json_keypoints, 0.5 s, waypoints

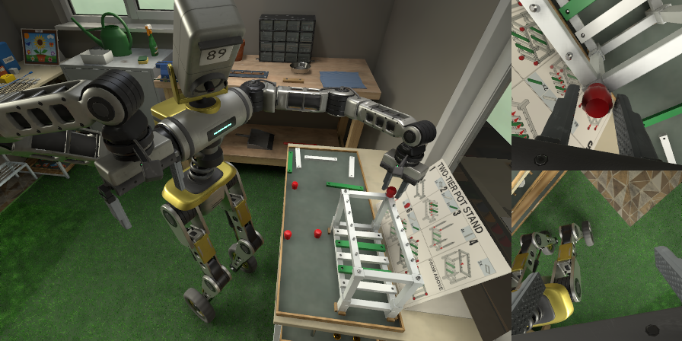R 247 -319 474, 0 0 -100, 0 -100 0, 110. L 574 258 250, 0 0 -100, -97 25 0, 35. Base. Camera 612 -463 844, -48 59 -66, 78 62 -1
{"right": {"points": [246.9, -318.9, 593.8, 246.9, -253.8, 473.8, 246.9, -383.8, 473.8]}, "left": {"points": [574.6, 258.1, 370.4, 547.6, 265.0, 250.5, 600.9, 251.2, 250.3]}, "base": [0.0, 0.0, 0.000]}

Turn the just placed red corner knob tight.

{"right": {"points": [246.9, -318.8, 593.8, 246.9, -253.7, 473.9, 246.9, -383.7, 473.8]}, "left": {"points": [574.1, 256.6, 369.8, 568.6, 265.5, 249.8, 579.1, 248.5, 249.7]}}
